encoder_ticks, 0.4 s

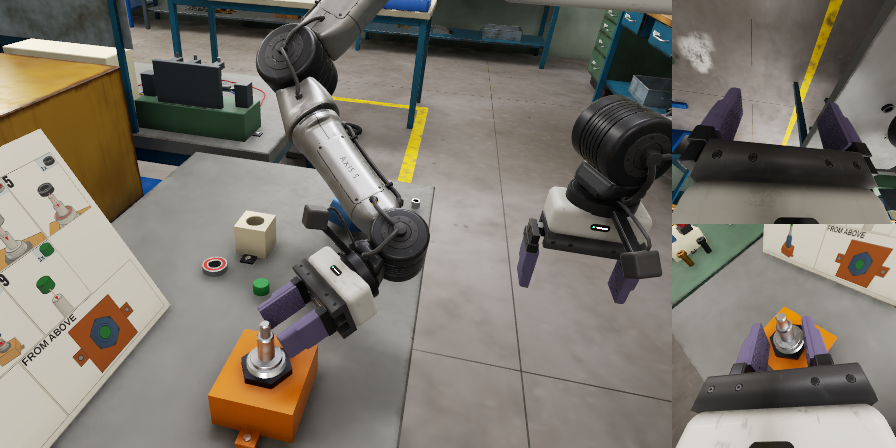R joints 35 37 -72 83 -21 -84 -68, 560 -355 910, 65 -66 -36, -71 -70 0, 42. L joints 46 9 -70 90 46 -98 70, 448 -35 968, 0 0 -100, 0 -100 0, 94. Torso joints 511. Camera 960 -215 1319, -83 -17 -53, -23 97 4
2444,2472,1227,2987,1812,1093,1272,42,2571,2150,1246,3076,2574,931,2848,94,511

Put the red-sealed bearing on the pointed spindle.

2398,2589,1271,3168,1950,1086,1231,65,2571,2150,1246,3076,2574,931,2849,94,511
